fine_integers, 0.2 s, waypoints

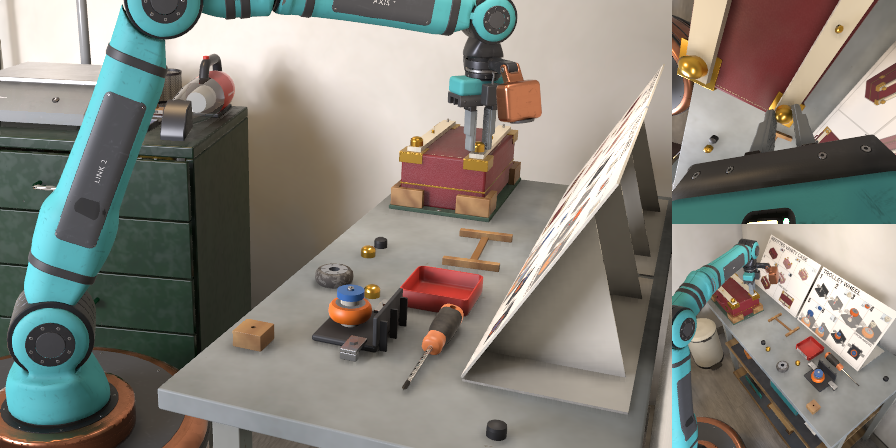R 465 648 935, 0 0 -100, 40 92 0, 23. Camera 1404 -650 1329, -67 67 -33, 70 71 1
46464,64825,93489,-6352,-30740,-52,2298

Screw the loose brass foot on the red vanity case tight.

46465,64845,93428,-15426,-27347,-41,0
